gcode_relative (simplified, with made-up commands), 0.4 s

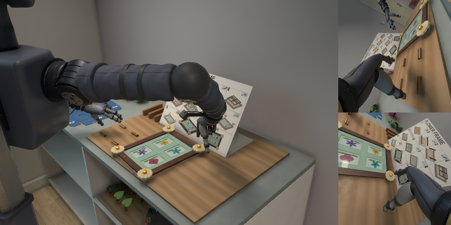R 392 -488 122, 1 -1 -100, 87 49 0, 96, tips 15 -12 123, 24 104 125, 7 106 126, -10 40 66, -21 39 59. L 499 1 76, 45 -36 -82, 4 92 -38, 96, tips 15 12 123, 24 -106 124, 7 -107 125, -10 -40 66, -21 -39 60. Base. Camera -574 -769 748, 82 36 -44, 38 -93 -5

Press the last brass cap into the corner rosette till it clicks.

T1 G91 G1 X-41.0 Y-48.7 Z9.2 A0.2 B0.1 C-6.2 S96.0
